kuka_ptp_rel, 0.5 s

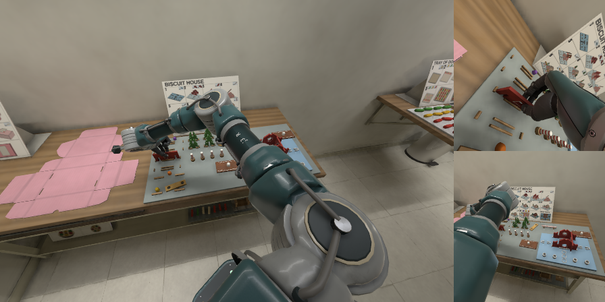R joints 87 22 -114 69 56 -77 88, 670 -163 67, -14 -22 -97, 84 -54 0, 6, tips 15 33 125, 24 53 126, 6 53 126, -10 40 66, -21 39 60. Torso joints 711. Base. Head -43 49. Camera 112 -56 629, 48 -45 -75, -68 -73 0

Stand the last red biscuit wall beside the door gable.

PTP_REL {A1 0.92, A2 0.43, A3 0.50, A4 0.82, A5 0.39, A6 -0.88, A7 -0.49}
GRIP(0.0)
SET_thumb({thumb_x 0.9, thumb_y 9.8, thumb_z -1.7})
SET_index({index_x -0.6, index_y -6.3, index_z -1.0})
SET_middle({middle_x 0.1, middle_y 0.2, middle_z -1.1})
SET_ring({ring_x 0.1, ring_y 0.1, ring_z -5.2})
SET_little({little_x 0.6, little_y 1.0, little_z -5.2})
